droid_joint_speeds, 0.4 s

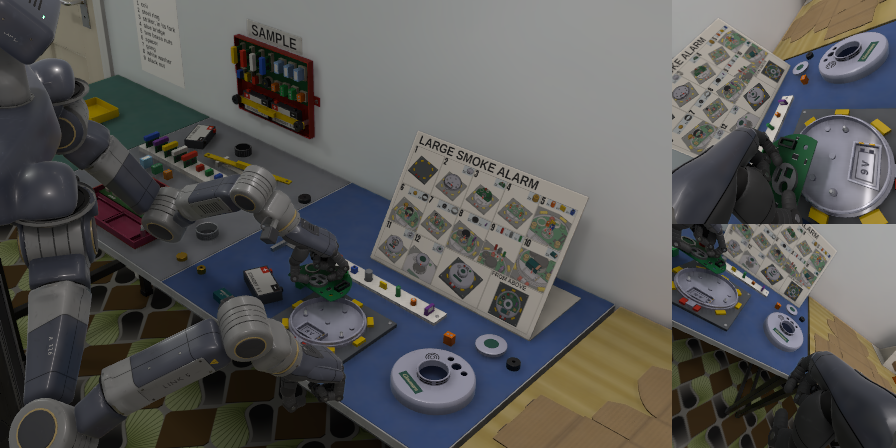R joints 93 59 -68 101 75 -80 -22, 423 -414 115, 0 0 -100, 94 33 0, 11, tips 17 28 106, 17 65 108, 6 43 74, -10 40 66, -21 39 60. L joints -3 40 -42 89 5 -88 36, 524 -37 62, 1 -1 -100, -98 20 -1, 20, tips 17 -22 107, 17 -70 108, 7 -45 63, -10 -43 56, -22 -42 51. Torso joints 551. Base. Camera 209 -1402 1070, 21 82 -53, 97 -25 -1

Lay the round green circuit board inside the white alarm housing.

[0.00, 0.00, 0.00, 0.00, 0.00, 0.00, 0.00, 0.88, 0.000, 0.000, 0.000, 0.000, 0.000, 0.000, 0.000, 0.000, 0.000, 0.000, 0.000, 0.000, 0.000, 0.000, 0.000, -0.41, 0.15, -0.01, -0.46, -0.11, 0.17, 0.35, 0.95, 0.000, 0.000, 0.000, 0.000, 0.000, 0.000, 0.000, 0.000, 0.000, 0.000, 0.000, 0.000, 0.000, 0.000, 0.000, 0.000, 0.000, 0.000, 0.000]
